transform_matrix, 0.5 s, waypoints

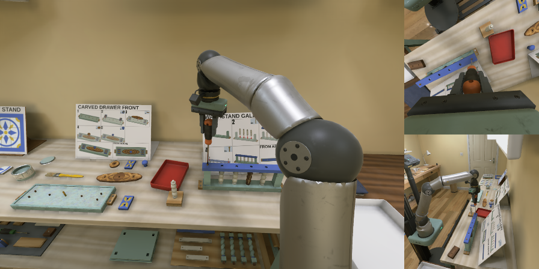R 535 151 290, 1 0 -100, 37 93 0, 31. Camera 22 153 583, 86 3 -52, 4 -100 0
matrix: -0.927 0.374 0.007 0.535 0.374 0.927 -0.001 0.151 -0.007 0.001 -1.000 0.290; gripper: 0.031

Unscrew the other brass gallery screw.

matrix: -0.763 0.646 0.000 0.536 0.646 0.763 -0.001 0.151 -0.001 -0.001 -1.000 0.295; gripper: 0.022
